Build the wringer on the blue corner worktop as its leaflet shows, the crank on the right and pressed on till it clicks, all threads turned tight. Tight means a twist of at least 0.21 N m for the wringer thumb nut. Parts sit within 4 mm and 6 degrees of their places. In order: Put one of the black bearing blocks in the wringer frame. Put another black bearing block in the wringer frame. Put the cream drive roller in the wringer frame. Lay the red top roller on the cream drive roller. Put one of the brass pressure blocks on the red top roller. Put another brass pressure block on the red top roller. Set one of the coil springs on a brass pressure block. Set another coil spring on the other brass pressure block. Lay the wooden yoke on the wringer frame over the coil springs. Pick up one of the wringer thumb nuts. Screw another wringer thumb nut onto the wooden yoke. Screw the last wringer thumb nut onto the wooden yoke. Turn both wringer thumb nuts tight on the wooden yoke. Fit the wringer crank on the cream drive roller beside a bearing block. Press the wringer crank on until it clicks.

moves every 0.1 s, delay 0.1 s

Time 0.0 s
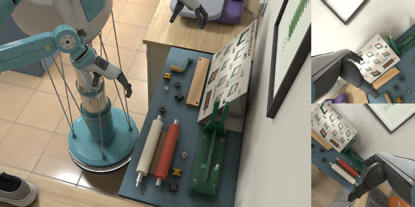C553 R463692415500600500596500473096t515488623i521606624m504606625e371644397 L528689491500600500404500527096t515512623i521394624m504394625e510636572

hold
B502497500
B506489500
B511478499
B516467499
B520459499
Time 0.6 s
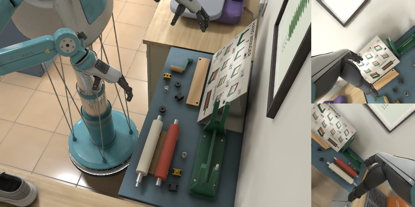C553 R465692406500600500596500472096t515488623i521606624m504606625e372644387 L530688482500600500404500528096t515512623i521394624m504394625e512636562

B524452499
B527447498
B528444498
B528444498
B527446499
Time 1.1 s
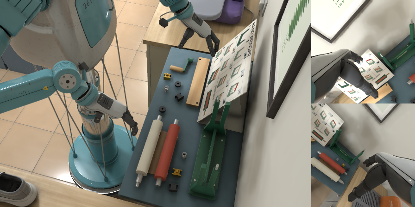C553 R470692373500600500596500472096t515488623i521606624m504606625e377644355 L536689448500600500404500528096t515512623i521394624m504394625e518636529

B525450499
B522456499
B518464499
B513473499
B508483499
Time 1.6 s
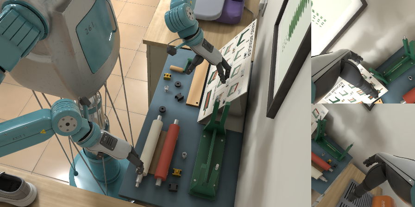C553 R474693347500600500596500471096t515488623i521606624m504606625e381644331 L540689422500600500404500529096t515512623i521394624m504394625e523636503

hold
hold
hold
hold
hold
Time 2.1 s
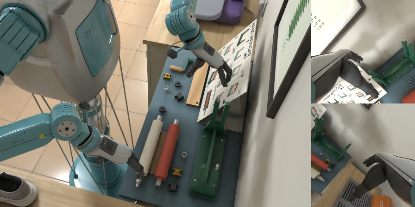C553 R474692347500600500596500471096t515488623i521606624m504606625e381644329 L540689422500600500404500529096t515512623i521394624m504394625e523636502

hold
hold
hold
R500500501
R500504499e499512503 L500504499e498514500
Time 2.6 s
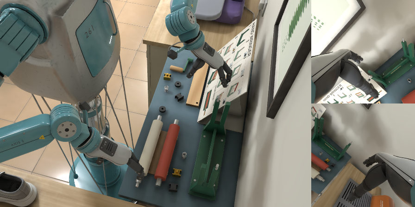C553 R474692346500600500596500471096t515488623i521606624m504606625e381644329 L540689421500600500404500529096t515512623i521394624m504394625e523636502

R500511499e498527507 L500511499e496532501
R500518500e499538509 L500518500e494543500
R500523501e499541509 L500523501e493546499
R500528500e499541510 L500529501e492548499
R500525500e500536508 L500526500e493542498
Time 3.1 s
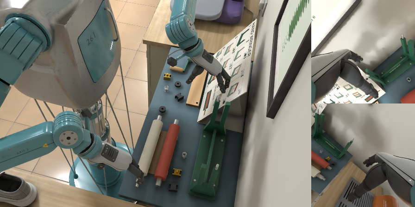C553 R474703346500600500596500471096t515488623i521606624m504606625e381663333 L540699421500600500404500529096t515512623i521394624m504394625e520658502

R500522500e501532506 L500523499e494537498
R500521500e501529505 L500521499e495534498
R501520500e501529504 L500520500e496532498
R501521499e502538510 L500520500e495534498
R500521499e503546516 L500521500e494535497
